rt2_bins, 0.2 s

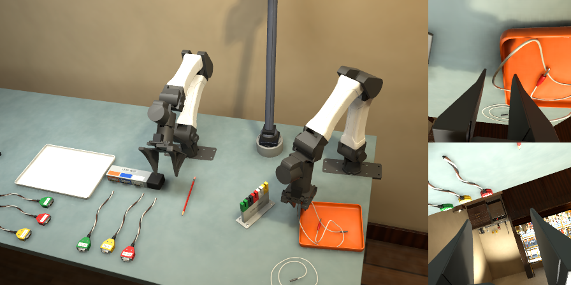R 283 -298 122, 82 2 -57, 7 99 14, 75. L 291 146 44, 32 -8 -95, 20 98 -1, 34. Camera 1196 228 1183, -69 -26 -68, -25 96 -11

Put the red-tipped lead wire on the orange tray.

0 128 128 128 128 128 128 0 131 126 127 126 124 128 140
